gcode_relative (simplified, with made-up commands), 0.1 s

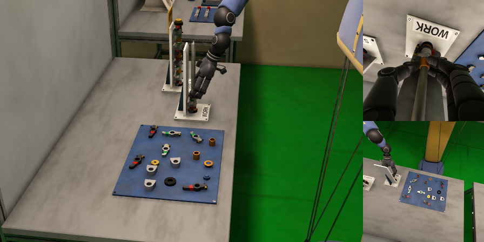R 633 -497 100, 41 -5 -91, -6 99 -8, 14, tips 0 -19 176, 15 17 177, -15 19 178. Base. Camera 667 1321 1022, 1 -86 -51, -100 -1 0

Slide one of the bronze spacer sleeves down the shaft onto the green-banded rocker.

G91 G1 X0.0 Y0.0 Z0.0 A0.0 B0.0 C0.0 S14.6
M100 (thumb) 0.0 -3.0 0.5
M100 (index) 0.0 2.0 0.1
M100 (middle) 0.0 3.1 0.6
